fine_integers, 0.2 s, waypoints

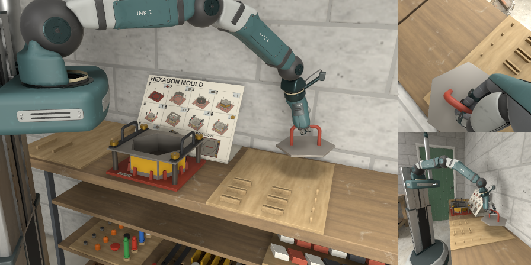R 793 242 176, 57 59 -58, -18 -60 -78, 0, tips 17 48 120, 22 56 125, 6 47 123. Base. Camera 187 -750 553, 21 91 -35, 98 -22 3
79289,24232,17600,-21884,5365,-5854,0,1700,4844,11974,2178,5600,12538,619,4711,12283,0,0,0

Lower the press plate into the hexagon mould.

79057,24036,22463,-22025,5269,-5803,0,1946,7119,10635,1892,3001,11269,472,3884,11839,32,0,1
